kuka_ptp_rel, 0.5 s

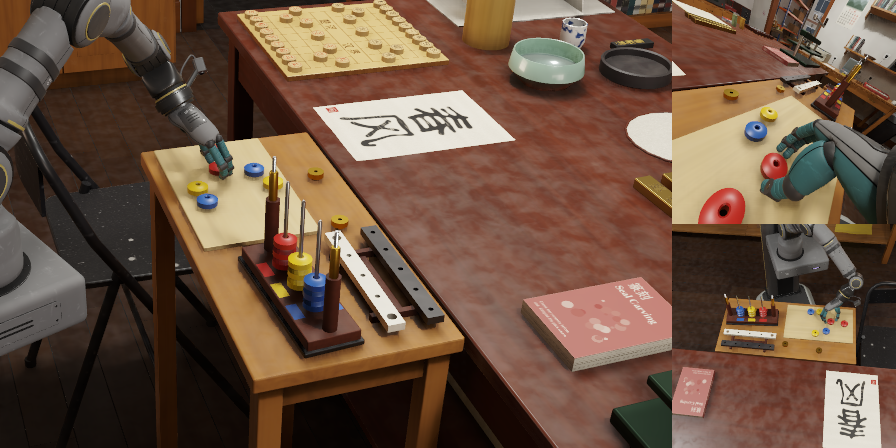R joints -8 43 22 90 121 -73 -19, 531 73 25, 32 -4 -95, -13 -99 0, 39, tips 13 13 105, 20 65 106, 6 65 105. Torso joints 462. Base. Camera -472 -1236 944, 60 60 -53, 74 -67 6

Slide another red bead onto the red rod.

PTP_REL {A1 0.02, A2 -0.13, A3 0.05, A4 0.10, A5 0.04, A6 -0.04, A7 -0.01}
GRIP(14.0)
SET_thumb({thumb_x 1.1, thumb_y 10.8, thumb_z -1.9})
SET_index({index_x 0.0, index_y -7.0, index_z -0.9})
SET_middle({middle_x -0.9, middle_y -5.8, middle_z -1.0})
